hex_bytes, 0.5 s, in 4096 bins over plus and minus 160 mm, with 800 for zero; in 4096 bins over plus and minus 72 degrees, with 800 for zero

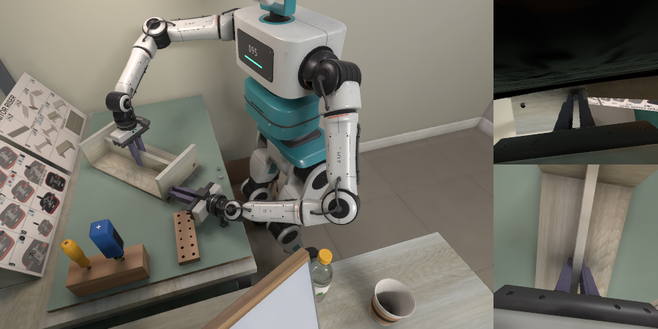R -436 724 795, 0 100 0, -48 -1 -88, 16. L -277 718 628, -86 18 48, -49 0 -87, 13. Base. Camera 1534, -3 69 72, 100 4 0

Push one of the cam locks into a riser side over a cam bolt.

800800800800800800FFF7F67F781F800800800FFF800800800
